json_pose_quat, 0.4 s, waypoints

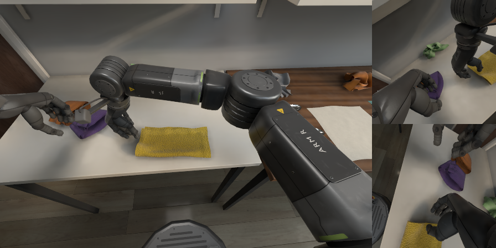R 460 149 43, -20 -38 -90, 43 79 -43, 30, tips 15 24 124, 21 69 125, 4 69 125, -13 70 121, -27 71 110. L 445 308 132, -3 -17 -99, -98 18 0, 30, tips 15 -24 124, 21 -69 125, 4 -69 125, -13 -70 122, -27 -72 109. Base. Head -5 42. Camera 162 -4 469, 61 -7 -79, -9 -100 2
{"right": {"position": [0.460, 0.149, 0.043], "rotation": [0.050, -0.238, -0.946, 0.215], "gripper": 0.030, "thumb": [0.015, 0.024, 0.124], "index": [0.021, 0.069, 0.125], "middle": [0.004, 0.069, 0.125], "ring": [-0.013, 0.070, 0.121], "little": [-0.027, 0.071, 0.110]}, "left": {"position": [0.445, 0.308, 0.132], "rotation": [0.067, 0.639, -0.764, 0.055], "gripper": 0.030, "thumb": [0.015, -0.024, 0.124], "index": [0.021, -0.069, 0.125], "middle": [0.004, -0.069, 0.125], "ring": [-0.013, -0.070, 0.122], "little": [-0.027, -0.072, 0.109]}, "base": [0.000, 0.000, 0.000], "head": [-0.087, 0.732]}

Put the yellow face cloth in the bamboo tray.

{"right": {"position": [0.458, 0.158, 0.072], "rotation": [0.037, -0.301, -0.945, 0.125], "gripper": 0.031, "ring": [-0.013, 0.070, 0.122], "little": [-0.027, 0.072, 0.110]}}
